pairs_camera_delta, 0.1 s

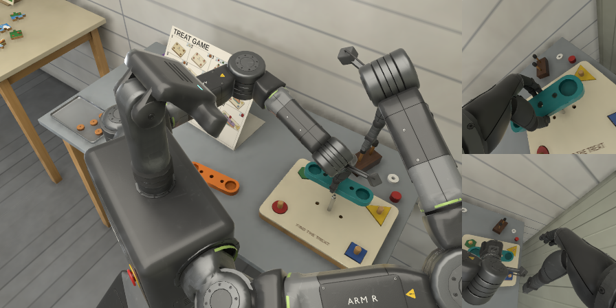R 319 -40 765, -1 65 76, 85 -39 35, 96, tips 15 -12 123, 21 106 124, 4 106 125, -13 107 122, -28 104 102. L 299 75 1044, -1 65 76, -59 61 -53, 48, tips 15 -14 124, 24 -77 125, 6 -77 125, -10 -42 56, -22 -42 51. Base. Camera 1010, 1 -65 -76

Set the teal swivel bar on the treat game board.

R: position x=+0 y=+0 z=+0 rotation rx=+0.0 ry=+0.1 rz=+0.0 | L: position x=+2 y=+7 z=+2 rotation rx=-0.1 ry=+0.8 rz=+0.8 grip=-15 thumb thumb_x=+1 thumb_y=-25 thumb_z=-5 index index_x=-1 index_y=+12 index_z=-2 middle middle_x=+0 middle_y=+11 middle_z=-3 ring ring_x=+0 ring_y=+0 ring_z=+1 little little_x=+1 little_y=+0 little_z=+0 | base forward=+0 left=+0 turn_left=+0.0
